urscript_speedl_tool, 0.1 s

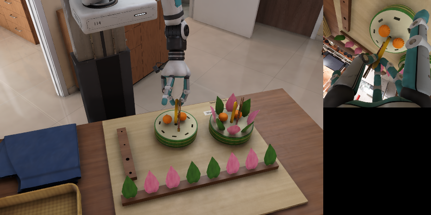R 48 652 762, -1 83 -55, 100 -3 -7, 11, tips 0 -9 147, 106 -34 135, 9 12 148, -9 14 147, -107 -35 134. Base. Camera 818, 0 67 75, 100 1 0

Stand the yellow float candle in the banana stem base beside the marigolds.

speedl(in_tool([0.006, 0.002, 0.015, 0.00, 0.00, 0.00]), a=5)
rq_move(255)
set_thumb([0.000, 0.000, 0.000])
set_index([0.000, 0.000, 0.000])
set_middle([0.000, 0.000, 0.000])
set_ring([0.000, 0.000, 0.000])
set_little([0.000, 0.000, 0.000])
set_base([0.000, 0.000, 0.00])
